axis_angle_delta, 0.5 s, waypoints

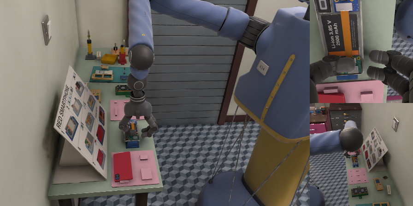R 681 -109 34, -5 2 -100, -94 34 5, 19, tips 0 -21 156, 15 21 160, -15 20 160. Camera 998 709 800, -35 -75 -56, -92 38 7

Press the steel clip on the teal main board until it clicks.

position: -0.2 0.0 -0.9; rotation: 0.16 0.96 0.23 0.5; gripper: 2.2; thumb: 0.0 -0.3 0.6; index: 0.0 0.0 0.0; middle: 0.0 0.0 0.0
